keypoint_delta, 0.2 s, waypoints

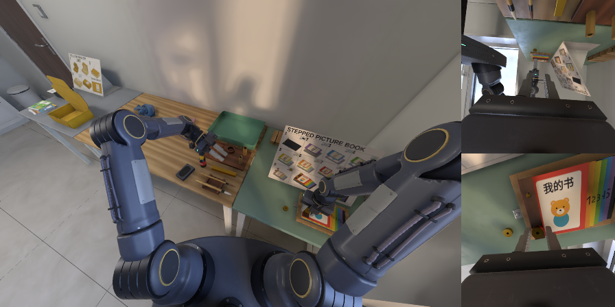R 349 698 246, 0 100 0, 84 0 -54, 31. L -36 554 447, 78 50 -38, 44 0 90, 24. Base. Head 4 50. Camera 1518, 0 77 64, 100 0 0

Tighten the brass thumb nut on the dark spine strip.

R499500500493499478508499522 L500500500 B500500500
